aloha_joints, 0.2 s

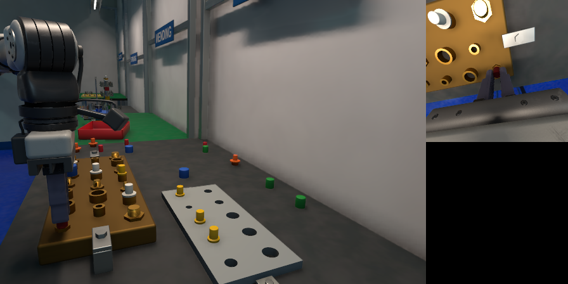R joints -62 100 82 132 77 89 111, 591 -34 62, 0 -1 -100, -3 -100 1, 13. Torso joints 584. Base. Camera 623 -459 256, 43 87 -23, 90 -44 3
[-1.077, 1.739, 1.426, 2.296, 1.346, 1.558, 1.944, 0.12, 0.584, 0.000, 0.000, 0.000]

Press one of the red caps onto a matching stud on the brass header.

[-1.075, 1.740, 1.426, 2.296, 1.346, 1.557, 1.942, 0.24, 0.584, 0.000, 0.000, 0.000]
